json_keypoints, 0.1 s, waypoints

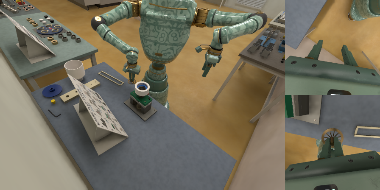R 398 -148 117, 1 0 -100, -5 -100 0, 11. L 431 302 327, 0 0 -100, -100 3 0, 56. Base. Camera 1162 80 792, -68 -12 -73, -25 97 7
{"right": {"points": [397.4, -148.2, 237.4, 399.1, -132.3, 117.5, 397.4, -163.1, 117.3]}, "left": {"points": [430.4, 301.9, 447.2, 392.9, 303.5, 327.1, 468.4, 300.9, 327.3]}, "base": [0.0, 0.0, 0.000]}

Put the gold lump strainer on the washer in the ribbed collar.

{"right": {"points": [405.6, -140.8, 329.1, 406.4, -130.5, 209.2, 405.1, -150.9, 209.1]}, "left": {"points": [430.2, 302.8, 446.7, 392.5, 303.4, 326.7, 467.9, 300.8, 326.7]}, "base": [-0.2, 0.1, 0.000]}
